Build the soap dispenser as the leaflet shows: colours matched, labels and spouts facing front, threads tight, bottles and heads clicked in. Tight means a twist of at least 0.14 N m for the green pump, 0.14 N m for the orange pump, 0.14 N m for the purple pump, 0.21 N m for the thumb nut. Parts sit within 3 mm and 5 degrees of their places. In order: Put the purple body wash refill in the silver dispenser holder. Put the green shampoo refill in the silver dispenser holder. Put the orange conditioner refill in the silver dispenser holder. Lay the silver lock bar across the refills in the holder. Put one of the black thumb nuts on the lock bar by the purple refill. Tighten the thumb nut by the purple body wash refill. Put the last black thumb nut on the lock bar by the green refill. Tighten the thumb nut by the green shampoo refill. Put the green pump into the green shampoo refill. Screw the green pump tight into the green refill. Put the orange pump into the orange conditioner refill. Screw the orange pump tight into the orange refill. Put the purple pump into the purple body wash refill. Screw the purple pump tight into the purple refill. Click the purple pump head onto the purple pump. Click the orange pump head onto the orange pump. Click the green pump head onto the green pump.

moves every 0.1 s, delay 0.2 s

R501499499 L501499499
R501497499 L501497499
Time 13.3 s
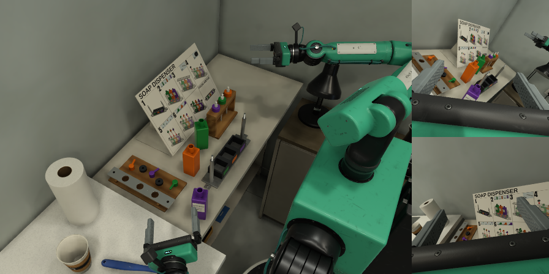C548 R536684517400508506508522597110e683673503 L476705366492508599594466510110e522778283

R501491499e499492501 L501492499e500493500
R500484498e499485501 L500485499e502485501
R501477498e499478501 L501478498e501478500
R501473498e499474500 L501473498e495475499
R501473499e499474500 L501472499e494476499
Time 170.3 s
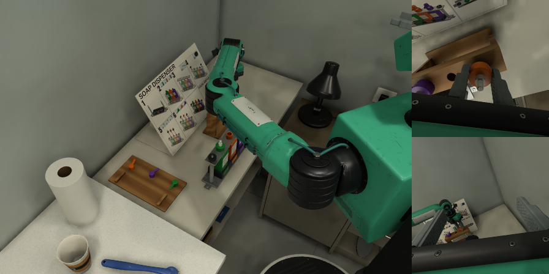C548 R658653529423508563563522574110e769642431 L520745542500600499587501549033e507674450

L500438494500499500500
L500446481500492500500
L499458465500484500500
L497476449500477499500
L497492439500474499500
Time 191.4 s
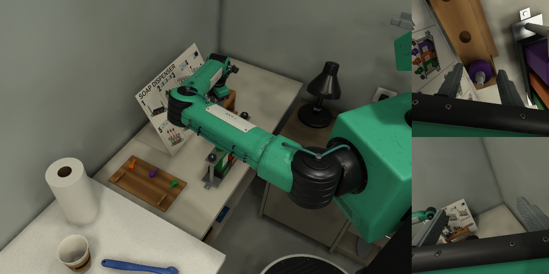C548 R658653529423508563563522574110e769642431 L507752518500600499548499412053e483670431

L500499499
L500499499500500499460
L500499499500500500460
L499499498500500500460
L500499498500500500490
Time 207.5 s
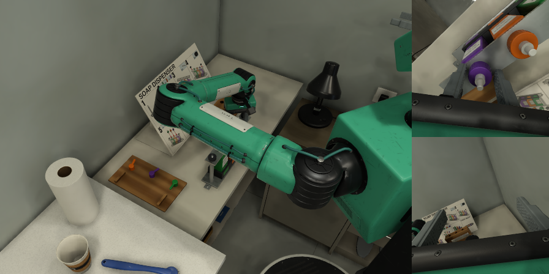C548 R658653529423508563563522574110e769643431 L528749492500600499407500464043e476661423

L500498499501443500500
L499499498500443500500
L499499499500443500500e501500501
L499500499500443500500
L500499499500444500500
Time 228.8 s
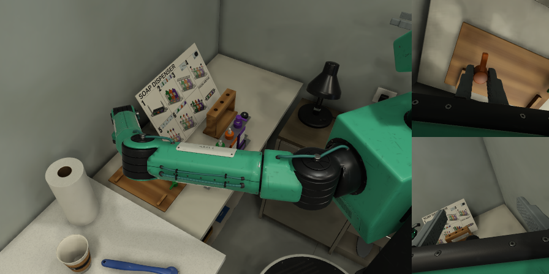C548 R658653529423508563563522574110e769643431 L431760464500600500592500461021e459667383

L560475509499534500500
L563481508499535499500
L564481508500535499500
Re499500502 L565482508500535499500e502491512
L564482509500535499500e504489518
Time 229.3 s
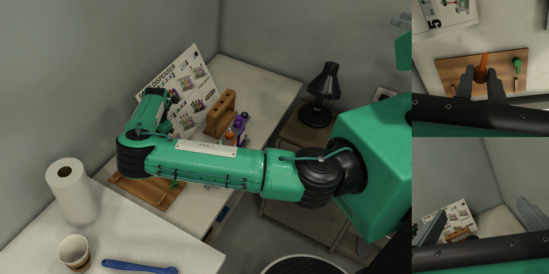C548 R658653529423508563563522574110e769642431 L462747468499600500555500416021e458659381

L563481509500536499500
L563481508500535500500
L563481509500535500500
L563483508499535500500
L561483508500534499500e512489534
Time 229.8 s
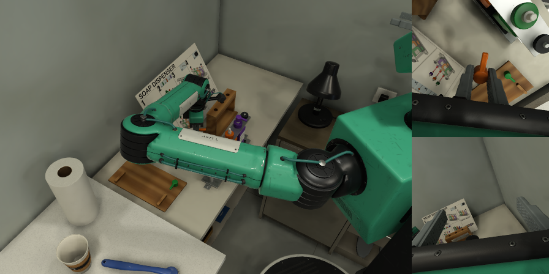C548 R658653529423508563563522574110e769643431 L494738474499600500494500400021e461655391

L557486507500532499500e514490535
L541497505500523499500
L523510502500513500500
L508510500
hold
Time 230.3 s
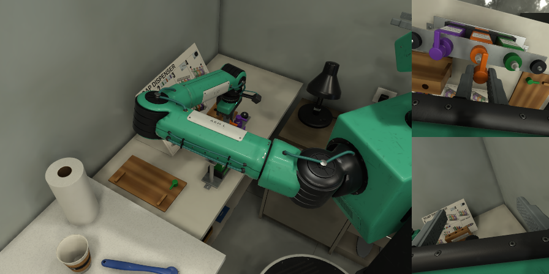C548 R658653529423507563563522574110e769643431 L519734478500600500449499414021e466652405

L499500498
hold
hold
hold
L498500499
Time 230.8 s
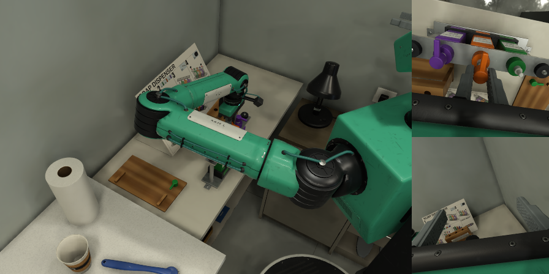C548 R658653529423508563563522574110e769643431 L520736478500600500449500414021e466653406

hold
hold
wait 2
L499501498
L499503498500501500500
L500505498
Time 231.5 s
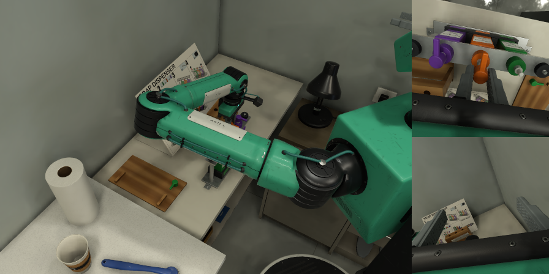C548 R658653529423508563563522574110e769643431 L519736478500600500449500414021e466653405

L500505499
L500504499
L499504499
L500504498
L499504498
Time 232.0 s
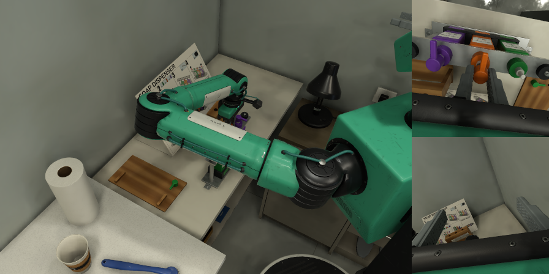C548 R658653529423508563563522574110e769643431 L519738478500600500448500415021e466654406

hold
hold
hold
L499503498
L499504498
L499506498
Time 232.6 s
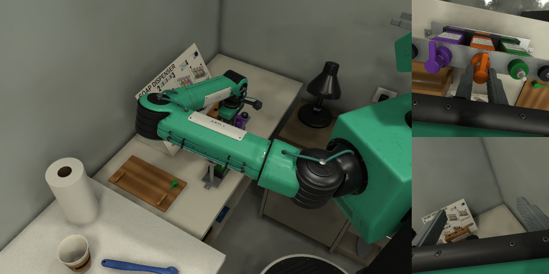C548 R658653529423508563563522574110e769643431 L519739478500600500448500415021e466655406

L499506498
L499508498
L499509498
L499511498
L499511498
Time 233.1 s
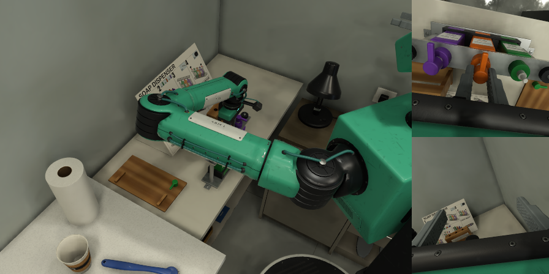C548 R658653529423507563563522574110e769643431 L519741478500600500448500415021e466656406

L499510498
hold
hold
L499500500500500500500
hold
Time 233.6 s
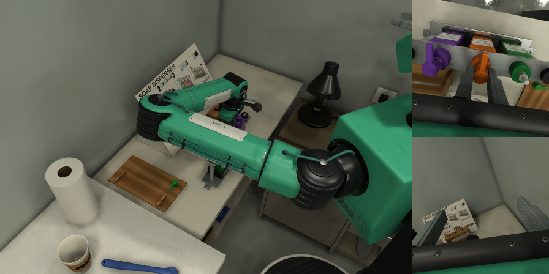C548 R658653529423507563563522574110e769643431 L519742478500600500448500415021e466656407

hold
hold
L500499498500500500500
hold
hold
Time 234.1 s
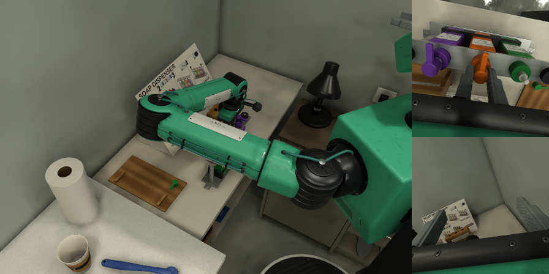C548 R658653529423508563563522574110e769643431 L519742478500600500448499415021e467656407

hold
L500499499500500500513
hold
hold
hold
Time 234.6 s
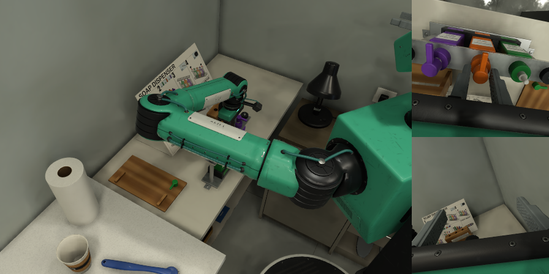C548 R658653529423508563563522574110e769643431 L519742478500600499448499415034e467656407

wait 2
L499490498
L497479497500499499500
L489467491500490498500
L478465483499480498503
L465485474499469496500
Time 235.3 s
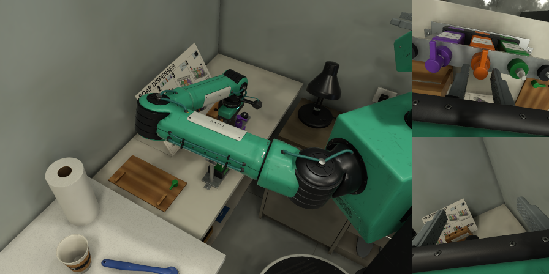C548 R658653529423508563563522574110e769643431 L518736477501600499450499414034e465653403

L457513468499461495503e484509450
L452530466499457494500e486515447
L453532468500457495500e490515450
L453532468501457495500e493516449
L453532468502457495500e496514449
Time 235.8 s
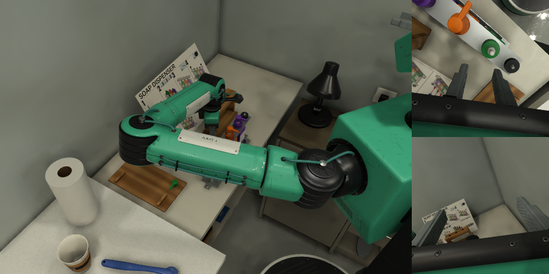C548 R658653529423508563563522574110e769643431 L499737463509600501510500401038e458657378

L453532468503457495500
L454532470504458496504
L459538473503463497500
L467542479503471498500
L481539488502483499500
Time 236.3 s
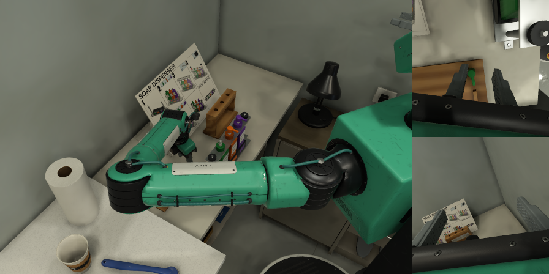C548 R658653529423508563563522574110e769643431 L474754447511598514577500436042e458664353

L492529495501493501500
L499516498
hold
L501499499
hold
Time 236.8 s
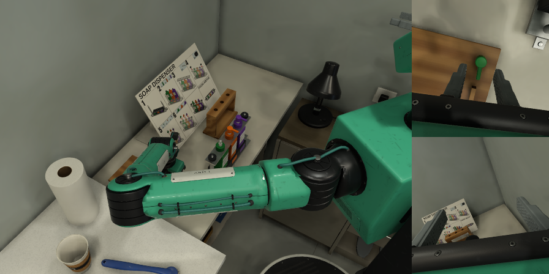C548 R657653529423508563563522574110e769643431 L467770443509598518589500454042e458667353

hold
hold
L501499500
L501498501
L501498500
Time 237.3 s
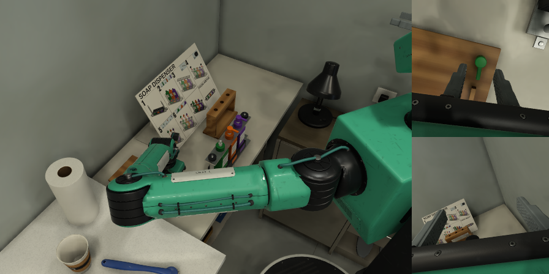C548 R658653529423508563563522574110e769643431 L467770443509598518589501454042e458667353

L501499499
hold
hold
L501509501500499499500
L502518502e499504515
L502523502e499505518
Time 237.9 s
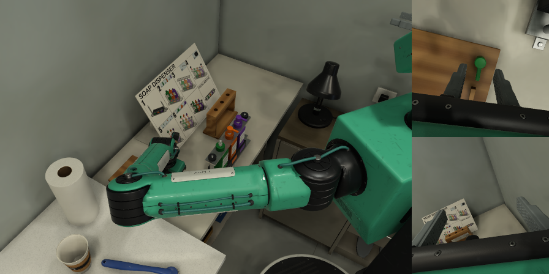C548 R658653529423508563563522574110e769643431 L467770443509598518589501454042e458667354

L502521503
L502518502
L501513501
L501507499
hold
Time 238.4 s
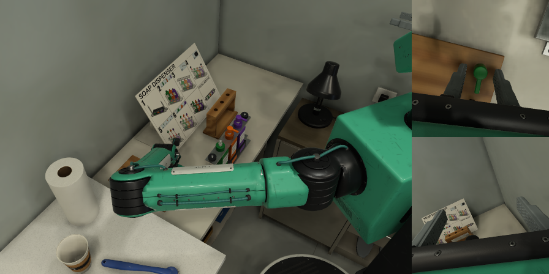C548 R658653529423508563563522574110e769643431 L468781445509598518589500455042e458670361

hold
L500499499500500500460
L500499500500500500460
L500499500500500500466
hold
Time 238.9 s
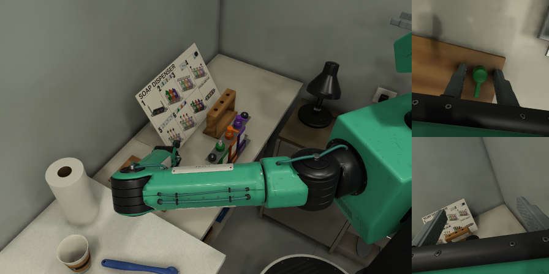C548 R658653529423508563563522574110e769643431 L468782445509598518589500455023e458670361

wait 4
L500499498
hold
hold
hold
L501486499
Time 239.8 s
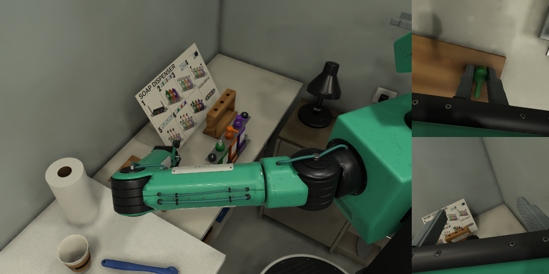C548 R658653529423508563563522574110e769643431 L468782444509598518589500455021e458670361

L502472499500498500500
L507457502500493500500
L514450505500486500500
L523448510500477500500e500488492
L531452513500469500500e499488502
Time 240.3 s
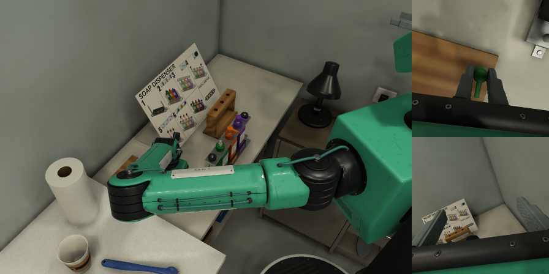C548 R658653529423508563563522574110e769643431 L471766446507598519593500464021e458666355

L536457515500463500500e499490513
L538461516500461500500e498492522
L539462516500460500500e499492531
L539462515500460500500e499491536
L539462515500460500500e501489543
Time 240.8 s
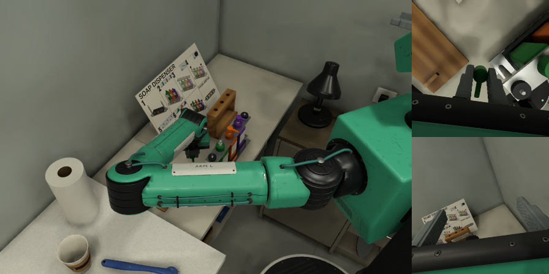C548 R658653529423508563563522574110e769643431 L489744454494598520596501527021e457661361

L539465514500460500500e504489549
L537476513500462500500e507489552
L533491511500466499500
L520506507500478499500
L508516502
